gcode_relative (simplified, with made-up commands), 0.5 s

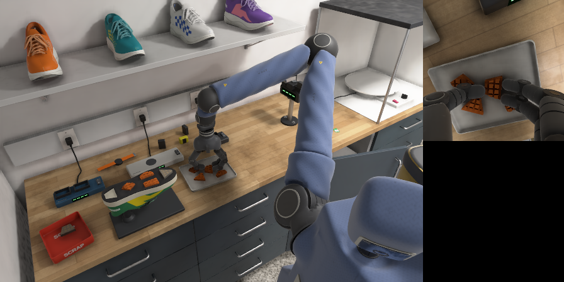R 275 -681 800, 1 0 -100, -99 10 -1, 29, tips 0 -27 159, 15 25 161, -15 25 160. Base. Camera 415 305 1680, -13 -79 -59, -98 19 -4

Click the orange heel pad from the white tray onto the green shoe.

G91 G1 X0.0 Y0.0 Z0.0 A0.0 B0.0 C0.0 S11.2
M100 (thumb) 0.0 7.5 -3.9
M100 (index) 0.0 -8.3 -3.3
M100 (middle) 0.0 -8.1 -3.5
